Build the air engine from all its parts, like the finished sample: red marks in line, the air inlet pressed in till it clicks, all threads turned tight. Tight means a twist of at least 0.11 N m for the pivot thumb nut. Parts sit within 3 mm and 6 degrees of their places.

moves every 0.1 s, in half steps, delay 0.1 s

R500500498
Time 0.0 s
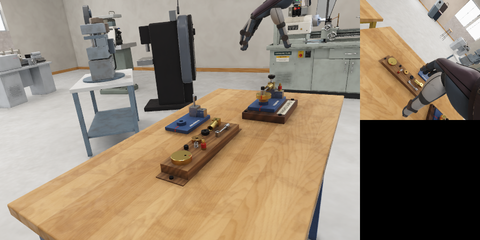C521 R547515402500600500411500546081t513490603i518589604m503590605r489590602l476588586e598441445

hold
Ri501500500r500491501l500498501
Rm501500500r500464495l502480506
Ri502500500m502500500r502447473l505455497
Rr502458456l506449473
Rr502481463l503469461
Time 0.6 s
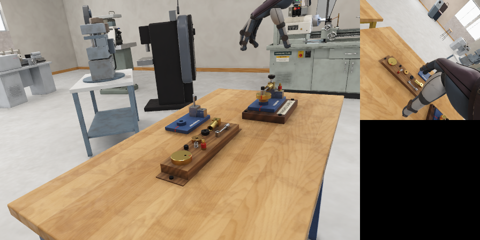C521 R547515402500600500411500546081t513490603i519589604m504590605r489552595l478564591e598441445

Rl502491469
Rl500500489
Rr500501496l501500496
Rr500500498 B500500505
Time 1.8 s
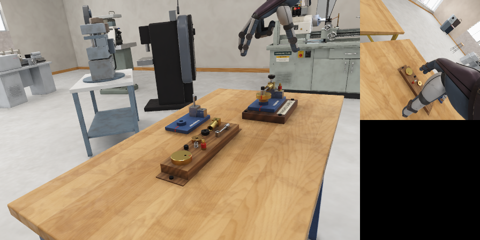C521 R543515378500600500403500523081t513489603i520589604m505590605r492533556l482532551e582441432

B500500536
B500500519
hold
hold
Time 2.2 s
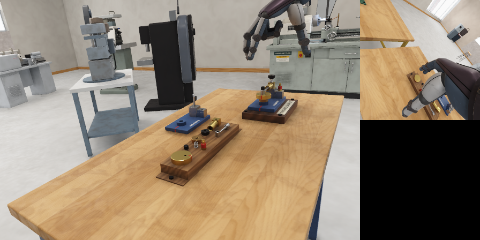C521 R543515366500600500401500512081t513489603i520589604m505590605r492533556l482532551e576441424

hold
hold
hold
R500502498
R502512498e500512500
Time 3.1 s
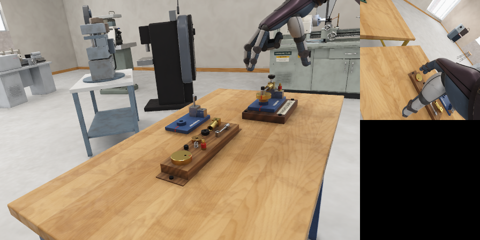C521 R543521367500600500401500512081t513489603i520589604m505590605r492533556l482532551e575446424

R502546498e500546500
R502532498e506538504
hold
hold
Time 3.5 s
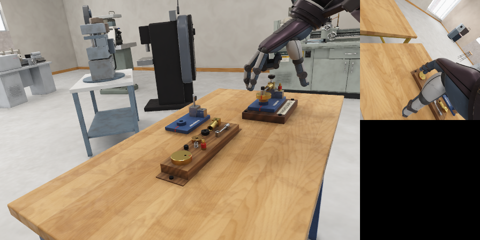C521 R543530367500600500401500512081t513489603i520589604m505590605r492533556l482532551e575455424

hold
hold
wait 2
R502502498
R506504496494504494500
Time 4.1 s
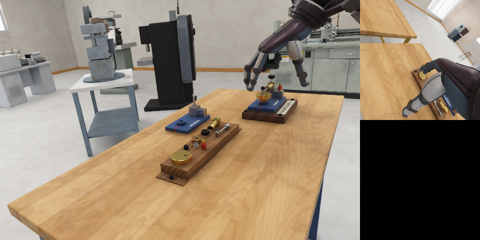C521 R543530367500600500401500512081t513489603i520589604m505590605r492533556l482532551e576456424

R512508492484512486500e496506508
R518512486473520479500e496506512
R523514477463528471500e494510516
R527514469453538461500e491516522
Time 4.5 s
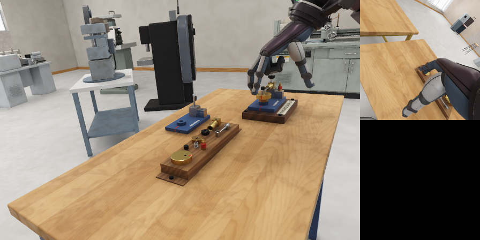C521 R545531365508599489402510519081t513489603i520589604m505590605r492533556l482532551e575456426

R531508459445550451500e491520528
R529496451437560444500e489524532
R521480443430570438500e489526536
R507462442422584428500e489530542
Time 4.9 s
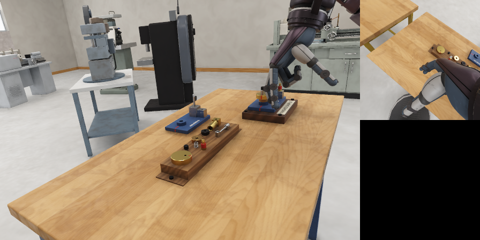C521 R552532356528581448422551537081t513489603i520589604m505590605r492533556l482532551e573460431

R487448444420592420500e491534544
R461432453416602412500e491538546
R431422472416608406500e493540548
R402422497413612398500e495542550
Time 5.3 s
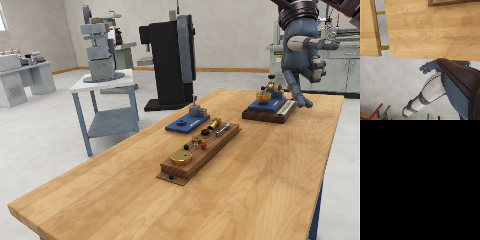C521 R549520343508525404489596524081t513489603i520589604m505590605r492533556l482532551e571466439

R377432527411616392500e497546550
R356450562411618386500
R352476596411618386500
R357506624411616388500
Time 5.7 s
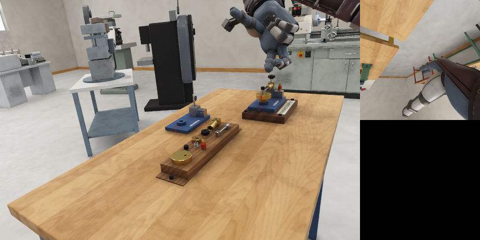C521 R522505348434492425550570449081t513489603i520589604m505590605r492533556l482532551e570475449

R374536645411616390500
R400564657415612396500e509546542
R430586658421610402500e511548542
R458602655426606408500e513544538
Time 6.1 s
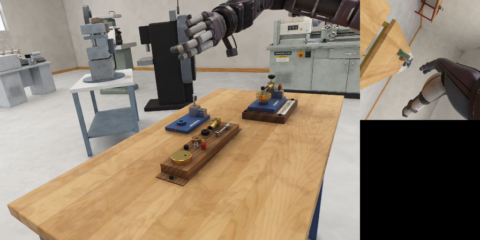C521 R495513379407535490507490401081t513489603i520589604m505590605r492533556l482532551e572484458

R488606640432600416500
R509604626440596424500
R527596605450586431500
R538586587458576441500
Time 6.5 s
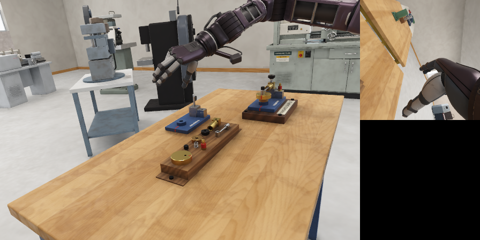C521 R491536409449585514429469437081t513489603i520589604m505590605r492533556l482532551e575492465

R542572567465566451500
R541556549473554459500
R535540535481540468500
R525526519489526480500
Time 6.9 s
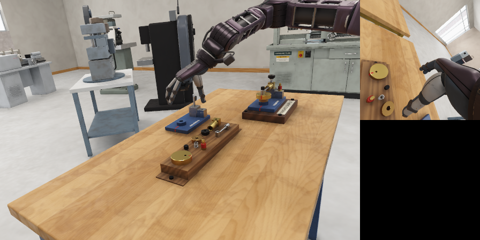C521 R500552424490599504402491484081t513489603i520589604m505590605r492533556l482532551e577497469

R514514510496514488500
hold
R502498498500500500500
hold
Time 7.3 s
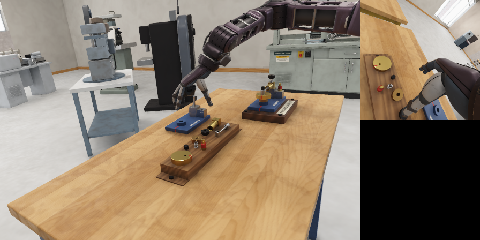C521 R503556427501600500400501497081t513489603i520589604m505590605r492533556l482532551e578498470

hold
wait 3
R502496496
hold
R502498496
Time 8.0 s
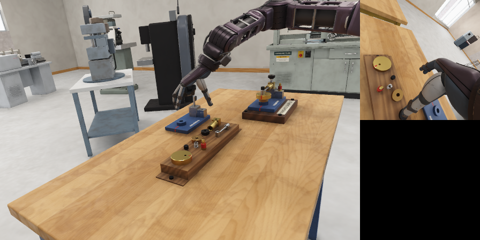C521 R503555427500600500400500497081t513489603i520589604m505590605r492533556l482532551e578498470

hold
hold
R502512498t500503501i500496501m500496500
R502528498t500512501i500487501m500488500
R502550498m500488500e494520498
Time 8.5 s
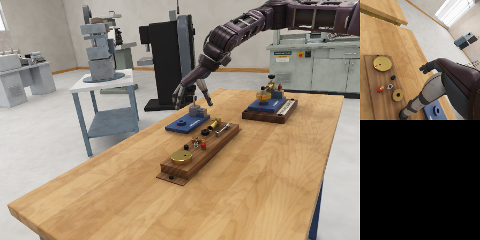C521 R503556427500600500400500497081t513490603i520588605m505589605r492533556l482532551e578498470

R502564498t500505500i500496500m500495500e492524496
R502570498t500504500i500498500m500496500
R502566498t500504500i500498500l500500499
R502552496t500503500i500498500
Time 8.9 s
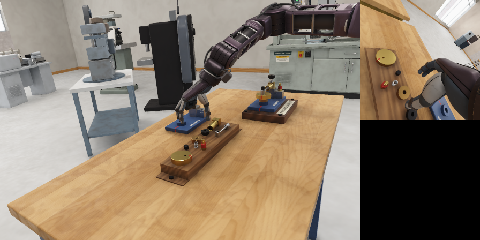C521 R503568427500600500400500497065t513500605i520577606m505578605r492533556l482532551e576503469

R502536496t500505500i500499500m500498500r500500499
R502518498t500499500m500499500r500501500
Rt500499500m500501500
Rm500501500
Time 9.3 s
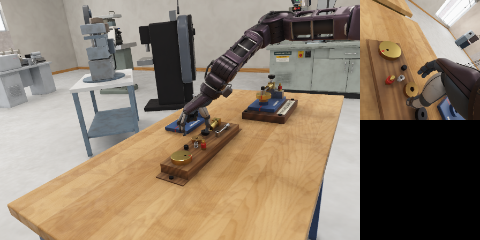C521 R503576427500600500400500497058t513505605i520575606m505575605r492534555l482532550e575508469

hold
hold
R502510500t500505500i500496500m500495500
R504522500
R504526500i500496500m500495500
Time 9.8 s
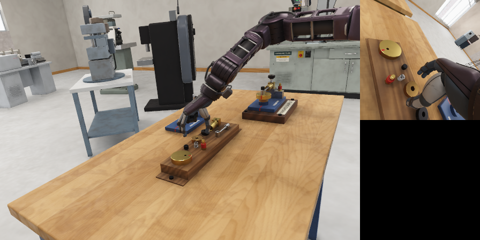C521 R503578427500600500400500497055t513506605i520573606m505573605r492534555l482532550e575509469

R502522500t500504500i500496500m500495500
R502518500t500504500i500496500m500495500
R502514500t500504500i500495500m500495500
Rt500504500i500495500m500495500
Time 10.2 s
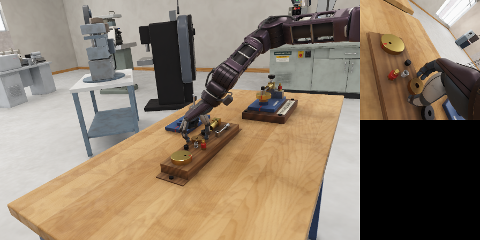C521 R504583427500600500400500497045t513510605i520568606m505567605r492534555l482532550e575512468

Rt500504500i500495500m500495500
Rt500504500i500495500m500495500
Rt500504500i500494500m500495500
Rt500504500i500494500m500495500
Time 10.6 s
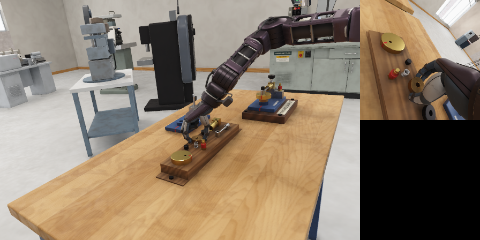C521 R504583427500600500400500497034t513515605i520562606m505561605r492534555l482532550e575512468

Rt500501500i500497500m500495500
Rt500505499i500498499m500498499
Rt501513498i499495499m500496498r500500498l500501499
Rt501519496i499492498m500493497l501500498
R502496496i499491498m500492497r500500498l501500498
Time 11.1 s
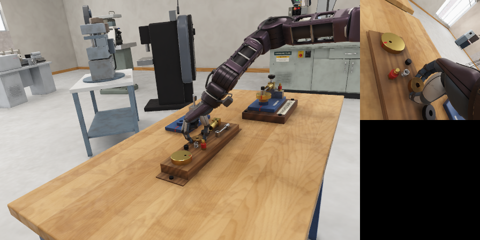C521 R504583427500600500400500497030t513517605i520559606m505559605r492534554l482533549e575512468

R502480496t501519495i499489497m500490497r500500498l501500498
R500462502r500500498l500500498
R495452526r500500498l500500498
R487452552500498500500t502519495r500500498l500500498e520468517
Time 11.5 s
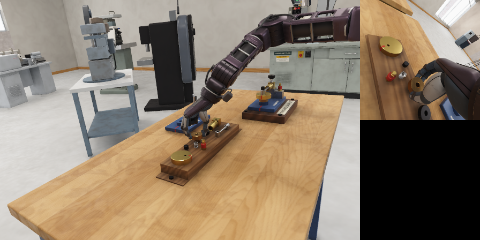C521 R503579428500600500400500497028t513517605i520559605m505558605r492534552l483533547e575511469

R480466579e520474517
R476484595500498500500r500500498l500501498
R475494603500496500500
R475494603r500501498
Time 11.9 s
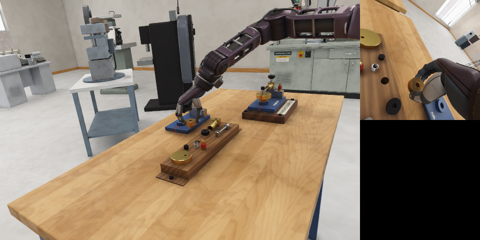C521 R499573445500600500400500495028t513517605i520559605m505558605r492534550l482534544e579506472

R475494603502498502500
R475496603502498502500
R476502595502496500500
R480510585r500501499l500501499
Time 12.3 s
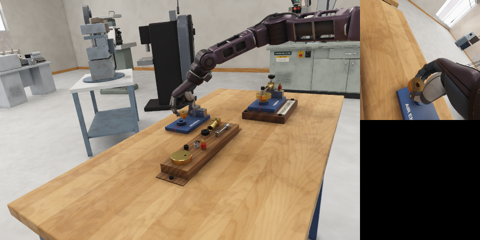C521 R493573466500600499400500494028t513517605i520559605m505558605r492535548l482534544e580510474

R487522554
R495528524
R500520506
hold
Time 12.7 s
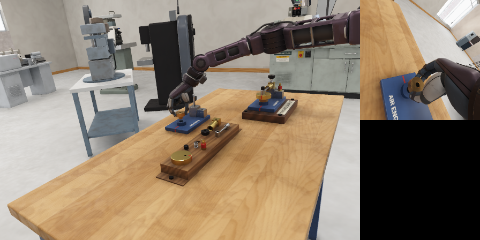C521 R490578476501600500400501492028t513517605i520559605m505558605r492536548l482535543e577517470

hold
hold
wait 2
R502500498496500498500
R502502500492500496500
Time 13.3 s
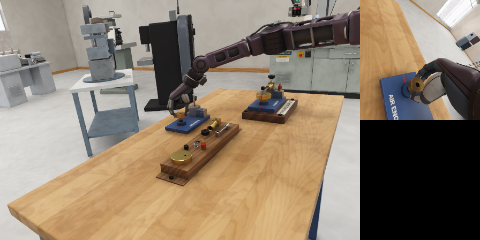C521 R490578476500600500400500492028t513517605i520559605m505558605r492536547l482535543e577518470

R502504500492500496500
R502506498
R502508498
R502508498
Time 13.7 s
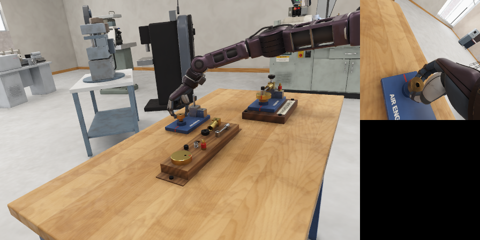C521 R490580476503600496400502492028t513517605i520559605m505558605r492536547l482535543e575520468

R504508498
R502508496
R502508496
R502506496
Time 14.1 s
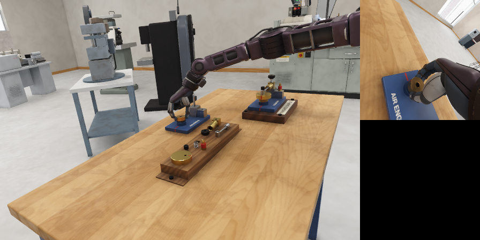C521 R490582476503600496400502492028t513517604i520559605m505558605r492536547l482535543e575521467

R502504498
R502500498
hold
hold
